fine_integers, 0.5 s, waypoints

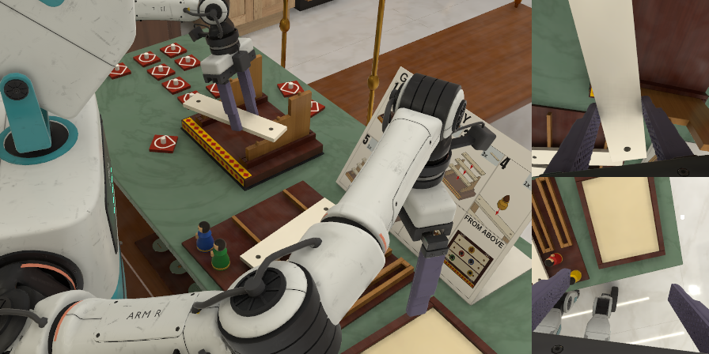R 507 -176 331, 0 0 -100, 0 -100 0, 128. L 426 455 146, 18 -19 -96, 72 69 0, 53. Base. Camera 205 -691 981, 17 74 -65, 97 -23 0
50711,-17631,33083,-31406,0,-7,12800,42562,45535,14595,11332,26604,-1544,5328,0,0,0

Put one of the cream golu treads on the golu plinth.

50726,-17642,33075,-31413,0,-7,12800,41301,50496,13607,16254,24137,-2174,4331,1,0,0
